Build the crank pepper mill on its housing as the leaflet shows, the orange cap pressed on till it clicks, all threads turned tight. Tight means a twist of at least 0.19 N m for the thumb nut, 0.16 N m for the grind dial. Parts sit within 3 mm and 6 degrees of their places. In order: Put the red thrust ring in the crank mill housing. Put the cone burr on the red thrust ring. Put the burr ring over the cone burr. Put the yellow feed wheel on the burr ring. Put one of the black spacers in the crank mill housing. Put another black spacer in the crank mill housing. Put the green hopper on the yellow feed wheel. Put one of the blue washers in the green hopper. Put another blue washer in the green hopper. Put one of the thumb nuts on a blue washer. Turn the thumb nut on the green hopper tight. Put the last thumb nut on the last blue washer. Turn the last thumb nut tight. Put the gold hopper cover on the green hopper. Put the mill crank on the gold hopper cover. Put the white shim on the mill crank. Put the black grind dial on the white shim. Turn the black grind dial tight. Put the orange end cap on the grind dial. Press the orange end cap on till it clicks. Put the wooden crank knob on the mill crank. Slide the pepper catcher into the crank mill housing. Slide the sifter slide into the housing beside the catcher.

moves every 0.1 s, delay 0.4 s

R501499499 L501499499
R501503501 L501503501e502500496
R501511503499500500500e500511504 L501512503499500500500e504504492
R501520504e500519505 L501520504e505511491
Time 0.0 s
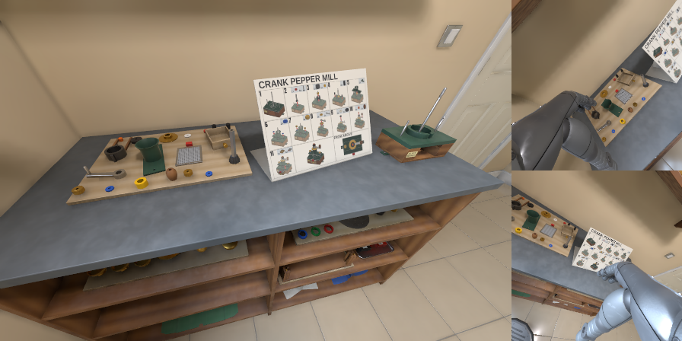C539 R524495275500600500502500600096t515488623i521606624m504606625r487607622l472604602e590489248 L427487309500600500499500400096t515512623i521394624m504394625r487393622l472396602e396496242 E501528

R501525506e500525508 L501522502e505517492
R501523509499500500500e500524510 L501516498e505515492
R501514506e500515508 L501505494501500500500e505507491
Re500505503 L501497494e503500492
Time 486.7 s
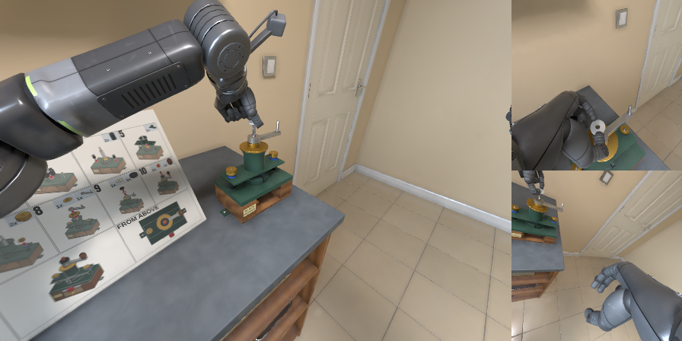C531 R581520295500600500500500600035t515521624i523572625m506572626r490540566l479539560e626526239 L500538362541588524543505410012t518472607i518436608m506456568r490458561l478460555e428525286 E500517

L499504499
L499505499
L499505499
L499505499e498500499
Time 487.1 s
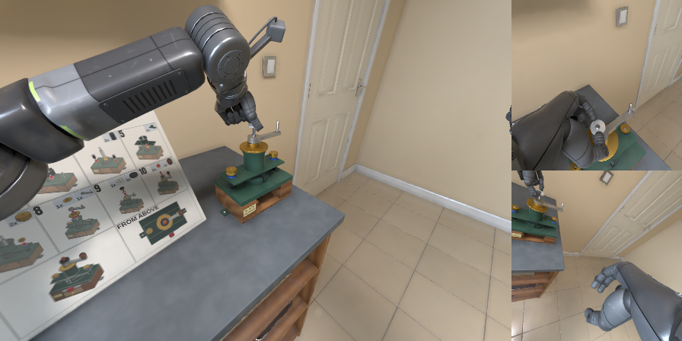C531 R581520295500600500500500600035t515521624i523572625m506572626r490540566l479539560e626526239 L500540362541588524543505410012t518472607i518436608m506456568r490458561l478460555e428526286 E500517

L499505499
L499504498
L499504498
L499505498
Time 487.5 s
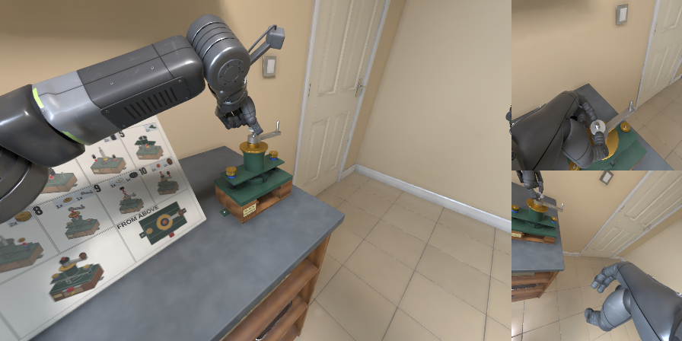C531 R581520295500600500500500600035t515521624i523572625m506572626r490540566l479539560e626526238 L500543362541588524543505410012t518472607i518436608m506456568r490458561l478460555e427527287 E500517

L499505499
L499504499
hold
hold
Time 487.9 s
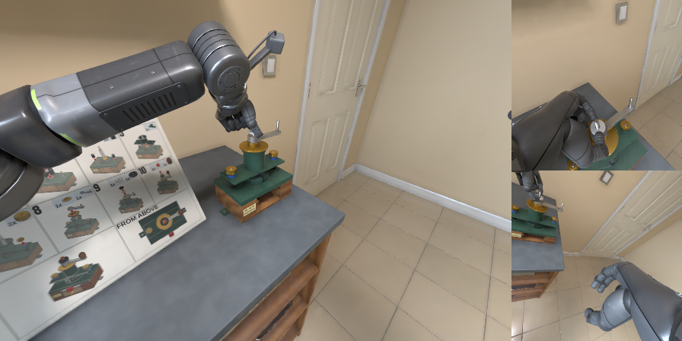C531 R581519295500600500500500600035t515521624i523572625m506572626r490540566l479539560e626526238 L500545361541588524543505410012t518472607i518436608m506456568r490458561l478460555e426527286 E500517

Lt499499499i500504499
Lt500499500i500502500
Lt500501500i501500500
Li500499500
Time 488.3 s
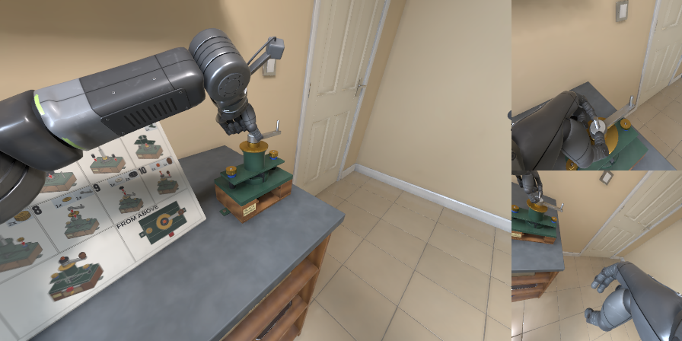C531 R581519295500600500500500600035t515521624i523572625m506572626r490540566l479539560e626526238 L500546361541588524543505410012t518472607i518436608m506456568r490458561l478460555e426528287 E500517

Lt500502500i500498500
Lt499503500i499497500
L499499499t499504500i499496499
Lt498508501i499493499m500500503r500500502l500500502
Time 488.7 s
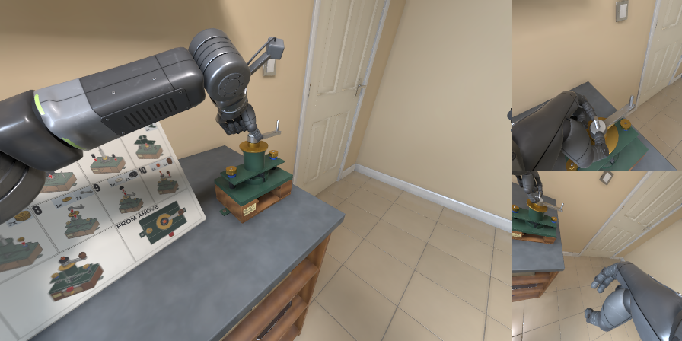C531 R581519295500600500500500600035t515521624i523572625m506572626r490540566l479539560e626526239 L500546361541588524543505410012t518473607i518436608m506456568r490458561l478460555e426528287 E500517

Lt498506500m500500505r500502503
Lt499502500r500502503
Li500499500m500500503r500501503l500500502
L499492499m500500502
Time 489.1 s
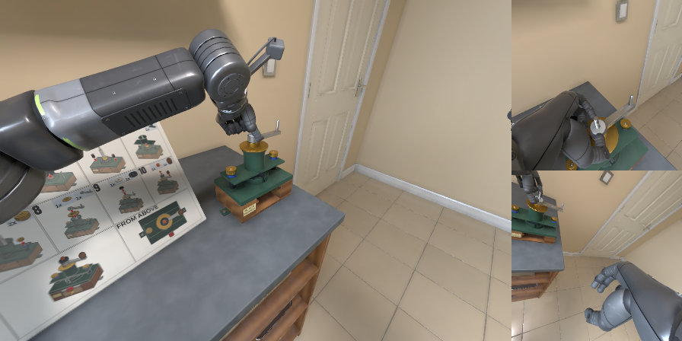C531 R581519295500600500500500600035t515521624i523572625m506572626r490540566l479539560e626526238 L500546361541588524543505410017t518476606i517432608m506456568r490458561l478460555e426528287 E500517

L499482499r500500502
L499480498t500499500r500500501
Ll501501501
L499496499
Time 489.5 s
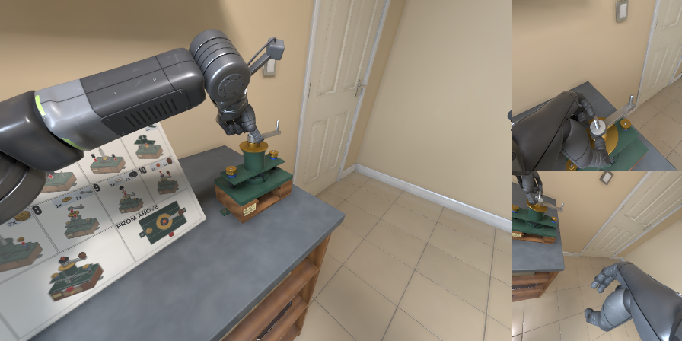C531 R581519295500600500500500600035t515521624i523572625m506572626r490540566l479539560e626526238 L500546362541588524543505410023t516480607i517427608m506456573r490460565l478460558e426528287 E500517

hold
hold
hold
L499499498t501502505i499496507
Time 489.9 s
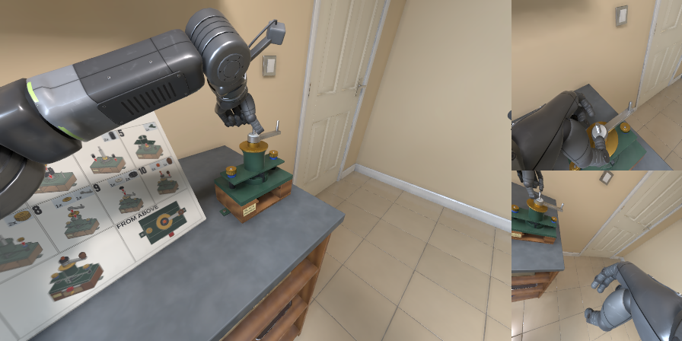C531 R581519295500600500500500600035t515521624i523572625m506572626r490540566l479539560e626526239 L500541361541588524543505410022t516479607i517427608m506456574r490460566l478460559e427526286 E500517

Lt502511514i498485515
Lt501523517i498474516
Lt499529511i500476509
Lt498523503
Lt498512499i501493499
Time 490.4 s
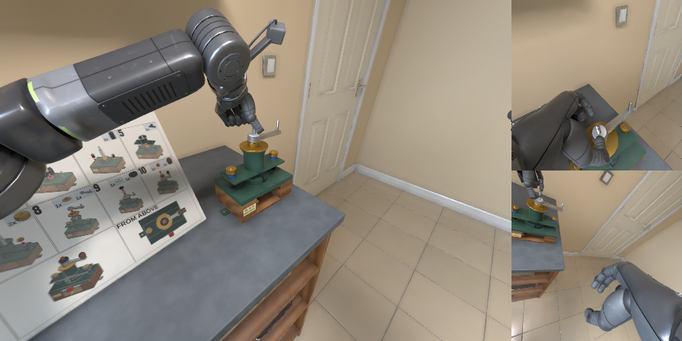C531 R581519295500600500500500600035t515521624i523572625m506572626r490540566l479539560e626526238 L500541361541588524543505410025t517480609i516425612m506456574r490460566l479461559e427526286 E500517

hold
hold
L497489500t499493501i499503501
L492479501t499489501i499508501
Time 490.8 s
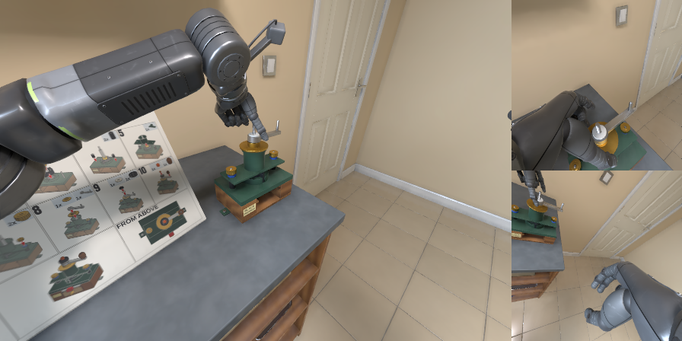C531 R581519295500600500500500600035t515521624i523572625m506572626r490540566l479539560e626526238 L500541361541588524543505410066t517508624i515398625m506456574r490460566l479461559e427526286 E500517

L482472504499501502500t500488501i500512501
L471472508497502505500t500488500i500512500
L463471512496503506500t500488500i500511500
L460471514497503506500t500488500i500511500e506487494
L462473513497502506500t500496500i500503500
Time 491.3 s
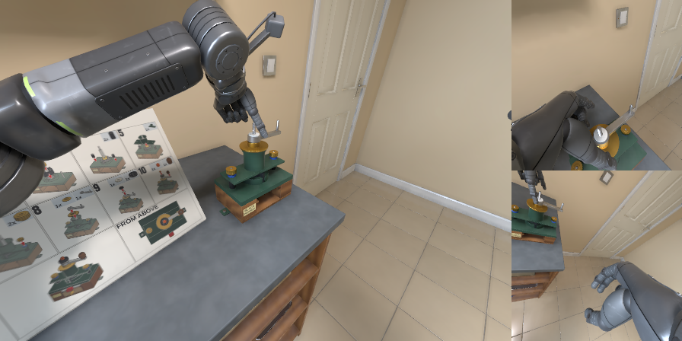C531 R581519295500600500500500600035t515521624i523572625m506572626r490540566l479539560e626526238 L498536362541588524543505410060t515503624i515402626m506456574r490460566l479461559e428524285 E500517

L465475511497502506500t500493500i500506500m500500498r500500498l500500498
L472480508498502505500t500497500i500503500m500500501r500499500l500500501
L478485506499501504500t500499500i500503500m500500501r500499500l500500501
L487491502t500494499i500507499m500500499r500500499l500500499
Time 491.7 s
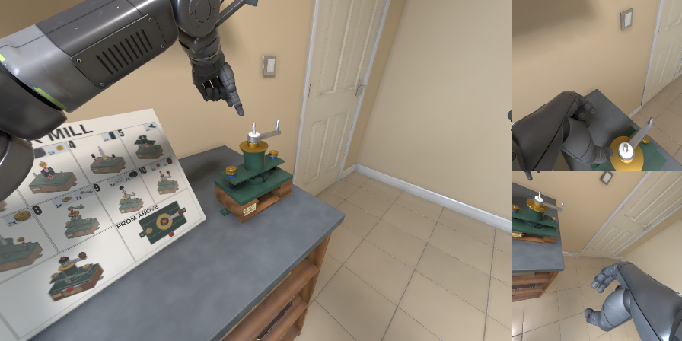C531 R581519295500600500500500600035t515521624i523572625m506572626r490540566l479539560e626526238 L486527366535592518539503408041t515491624i515415626m506456574r490460566l479461559e429520284 E500517

L494496500500500501500t500501500i500501500m500501500r500500501l501500500
Lt500495500i500506500m500500499r500500499l500500499
Lt500502500i500497500m500500501r500500501l500500501
Li500498500
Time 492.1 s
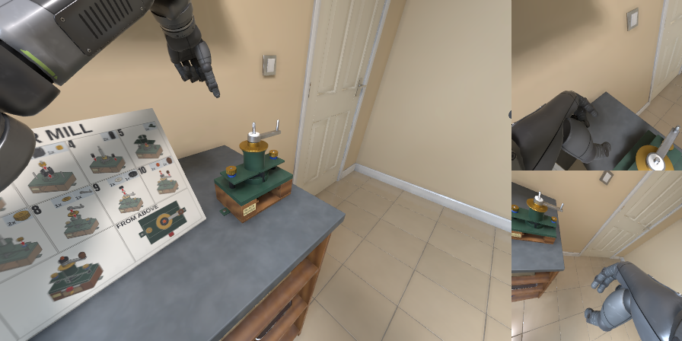C532 R581519295500600500500500600035t515521624i523572625m506572626r490540566l479539560e626526238 L473518370529595514537503407034t515486625i515420626m506456574r490459566l479461560e435516282 E500517

B498503504
B494510517
B487521534
B481531551
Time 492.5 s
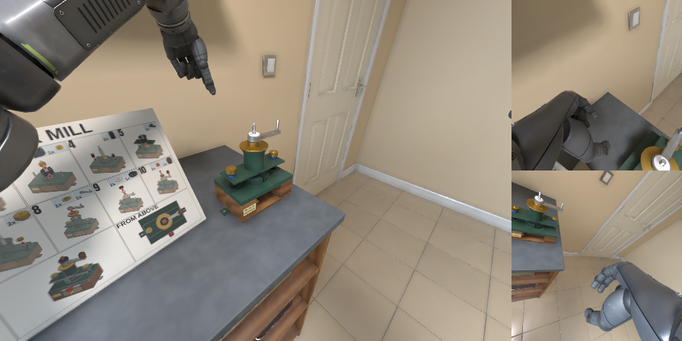C532 R581519295500600500500500600035t515521624i523572625m506572626r490540566l479539560e626526238 L473518370528595514536503407029t515484624i515423625m506456573r490460565l479461559e435516282 E500517

B476538562
B473541569
B473540568
B475537563
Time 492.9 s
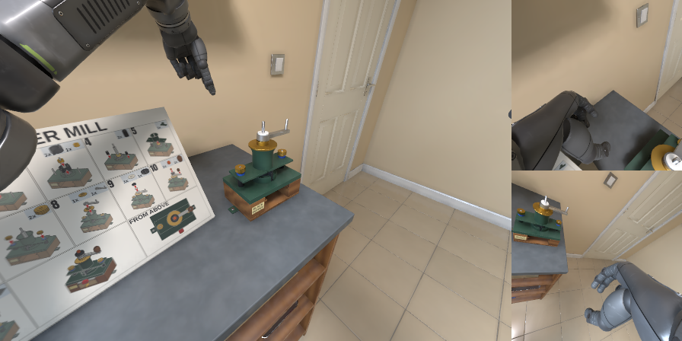C532 R580520295499600499500501600035t515521624i523572625m506572626r490540566l479539560e621525239 L472518370528595514537503407032t515486624i515421625m506456574r490460566l479461559e428516278 E500517

B480530550
B487520534
B494510517
B498508513
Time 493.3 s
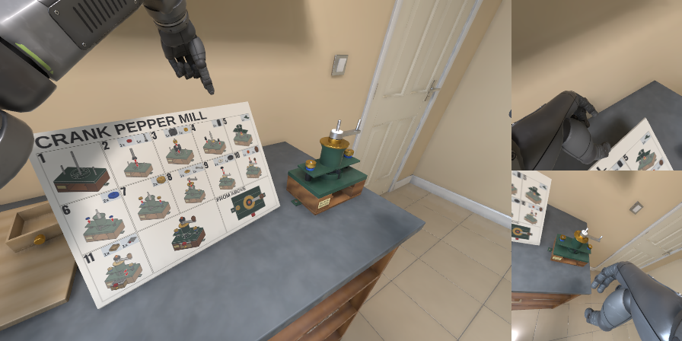C532 R581519295501600500500500600035t515521624i523572625m506572626r490540566l479539560e627525238 L473518370529595514537503407032t515486624i515421625m506456574r490460566l479461559e435516282 E500517

B498515522
B495527541
B491538556
B489546567
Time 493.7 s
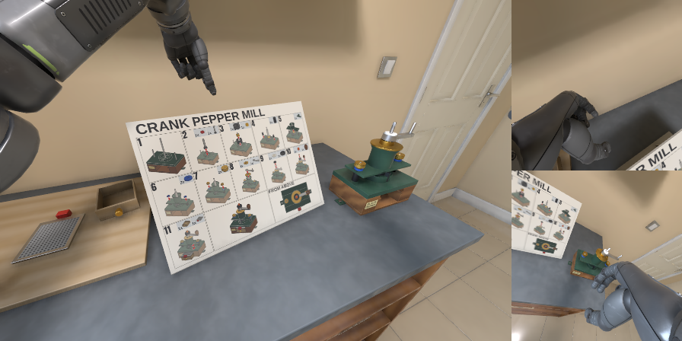C531 R582519295501600500500500600035t515521624i523572625m506572626r490540566l479539560e627526240 L473518371529595514536503407032t515486624i515421625m506456574r490460566l479461559e436516282 E500517

B488549570
B489547569
B490540560
B492532548
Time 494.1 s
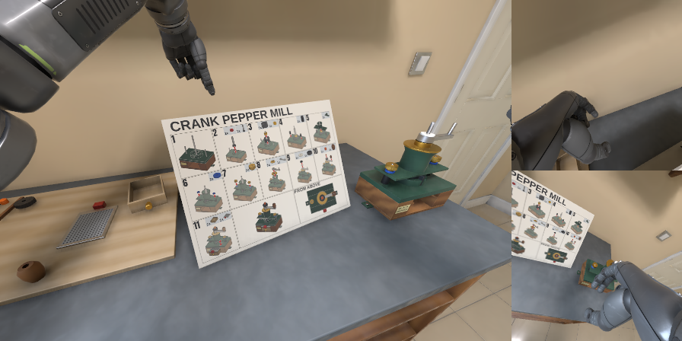C532 R580519295500600500500500600035t515521624i523572625m506572626r490540566l479539560e621525241 L471518370528595514537503407032t515486624i515421625m506456574r490460566l479461559e428516279 E500517

B495520531
hold
hold
hold
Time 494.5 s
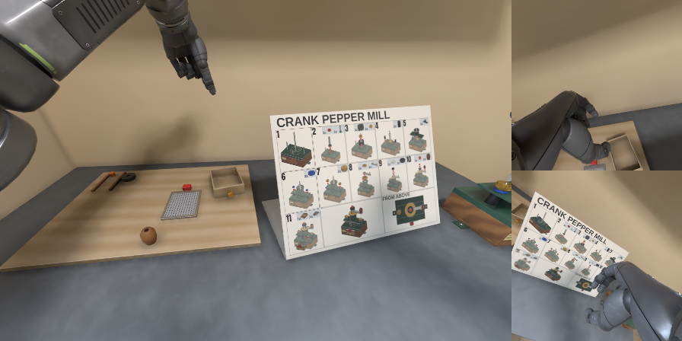C532 R581519295500600500500500600035t515521624i523572625m506572626r490540566l479539560e626526239 L473518370529595514536503407032t515486624i515421625m506456574r490460566l479461559e434516280 E500517

hold
hold
hold
hold
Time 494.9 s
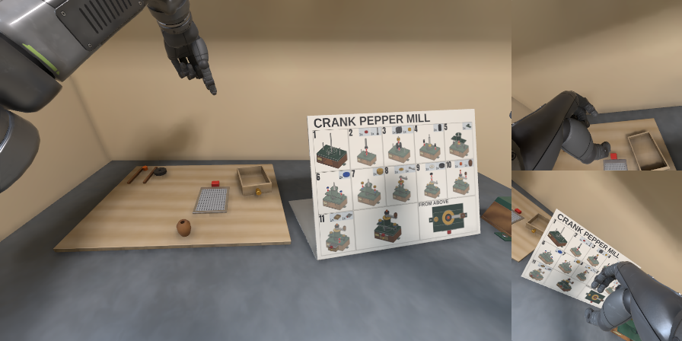C532 R582519295500600500500500600035t515521624i523572625m506572626r490540566l479539560e627526238 L474518371529595514536503407032t515486624i515421625m506456574r490460566l479461559e436516282 E500517

hold
hold
hold
hold
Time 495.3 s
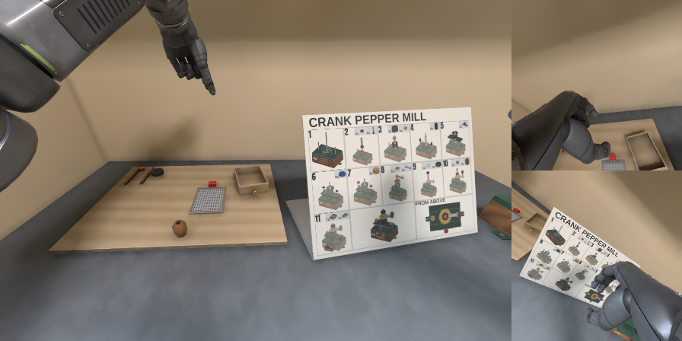C532 R581519295500600500500500600035t515521624i523572625m506572626r490540566l479539560e626526238 L473518370529595514537503407032t515486624i515421625m506456574r490460566l479461559e435516282 E500517

L489509501499500501500
L480520504499501503500
L469533508498502504500
L463538510497502505500
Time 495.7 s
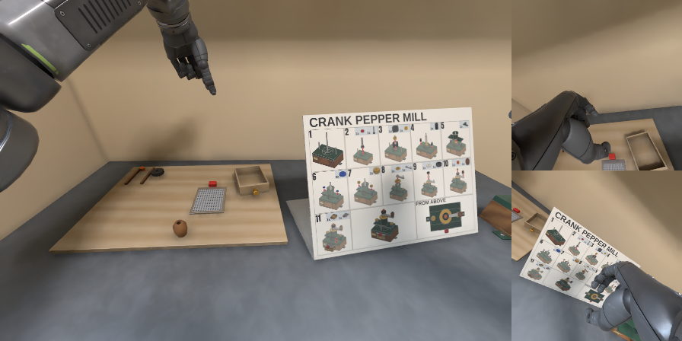C532 R581519295500600500500500600035t515521624i523572625m506572626r490540566l479539560e626526238 L473518370528595514536503407032t515486624i515421625m506456574r490460566l479461559e435516282 E500517

L459543510497502506500
L460543510497502506500
L460543510497502506500e477519501
L460544511497502506500
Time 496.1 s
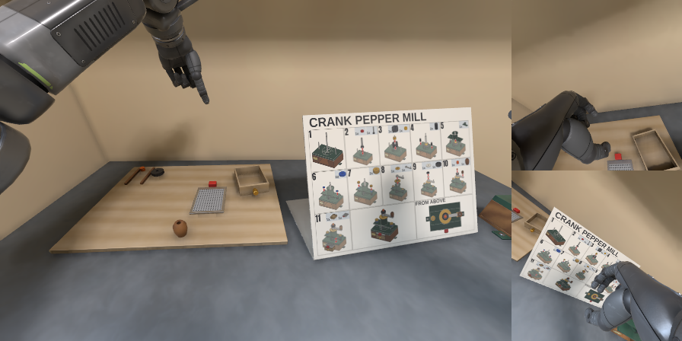C532 R581519295500600500500500600035t515521624i523572625m506572626r490540566l479539560e626526238 L467525372525596513535503406032t515486624i515421625m506456574r490460566l479461559e429520283 E500517

L459544510498502507500
L459545510497502507500
L459544511497502506500
L460543511497502506500
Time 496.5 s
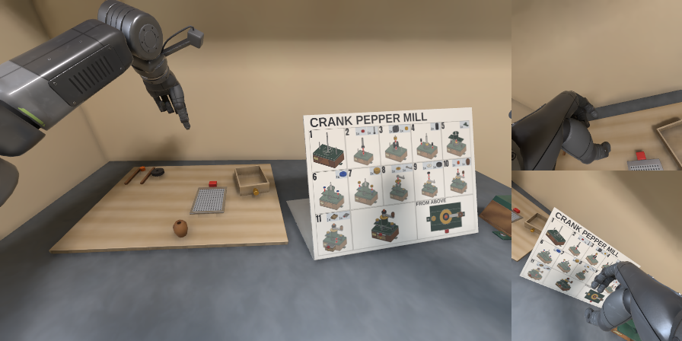C532 R581519295500600500500500600035t515521624i523572625m506572626r490540566l479539560e627526238 L451543377518598508533502405032t515486624i515421625m506456574r490460566l479461559e418529285 E500517

L461542510498502506500
L462541509498502506500
L472536506499501504500
L483528504500501503500
